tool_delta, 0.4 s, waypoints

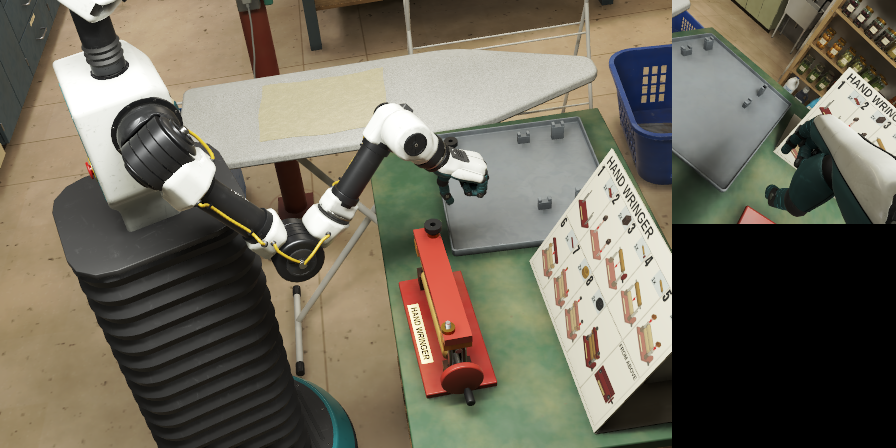R 100 1102 1278, 0 100 7, 98 -2 20, 28, tips 15 17 124, 15 77 125, 6 43 74, -10 41 66, -22 39 59. Base. Camera 1291, -9 66 74, 99 14 0

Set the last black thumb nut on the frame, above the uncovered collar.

R500499500500500500499t500500500i500500500m500500500r500500500l500500500 B500500509
